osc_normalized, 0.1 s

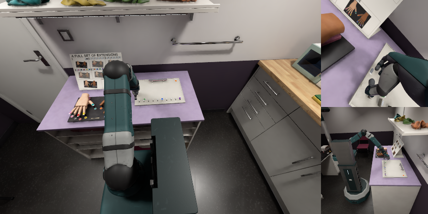R 92 -620 26, 0 14 -99, 2 -99 -14, 19, tips 17 23 107, 17 70 108, 6 43 75. Base. Head -94 52. Camera -65 97 781, -4 -62 -78, -100 7 0

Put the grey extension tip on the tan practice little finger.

[-0.009, -0.019, 0.001, -0.067, -0.008, -0.016, 0.61, 0.000, 0.000, 0.000, 0.000, 0.000, 0.000, 0.000, 0.000, 0.000, 0.000, 0.000, 0.000, 0.000, 0.000]
